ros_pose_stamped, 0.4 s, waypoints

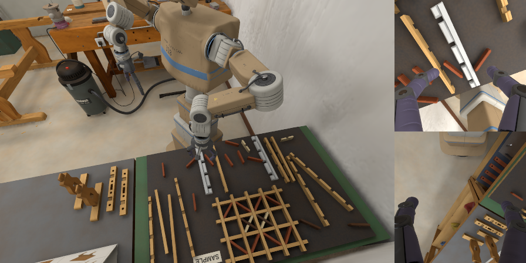R 346 -24 338, 0 0 -100, 0 100 0, 126, tips 0 -74 146, 0 74 147. L 300 421 164, 0 -1 -100, 61 -79 1, 74, tips 0 50 146, 0 -41 147. Base. Camera 562 733 881, -37 -48 -79, -76 65 -4
right_pose: {position: {x: 0.3457, y: -0.0238, z: 0.3384}, orientation: {x: 0.000, y: -1.000, z: 0.001, w: 0.001}}
right_gripper: {position: 0.1261}
right_thumb: {thumb_x: 0.0000, thumb_y: -0.0744, thumb_z: 0.1461}
right_index: {index_x: 0.0000, index_y: 0.0736, index_z: 0.1467}
left_pose: {position: {x: 0.3003, y: 0.4214, z: 0.1639}, orientation: {x: 0.946, y: 0.324, z: 0.000, w: 0.003}}
left_gripper: {position: 0.0743}
left_thumb: {thumb_x: 0.0000, thumb_y: 0.0497, thumb_z: 0.1464}
left_index: {index_x: 0.0000, index_y: -0.0412, index_z: 0.1469}
base: {forward: 0.0000, left: 0.0000, turn_left: 0.000}

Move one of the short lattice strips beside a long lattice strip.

right_pose: {position: {x: 0.3458, y: -0.0236, z: 0.3382}, orientation: {x: 0.000, y: -1.000, z: 0.001, w: 0.000}}
left_pose: {position: {x: 0.2355, y: 0.4592, z: 0.0864}, orientation: {x: 0.879, y: 0.477, z: 0.002, w: 0.001}}
left_gripper: {position: 0.0442}
left_thumb: {thumb_x: 0.0000, thumb_y: 0.0366, thumb_z: 0.1465}
left_index: {index_x: 0.0000, index_y: -0.0213, index_z: 0.1470}
base: {forward: 0.0001, left: -0.0001, turn_left: 0.000}
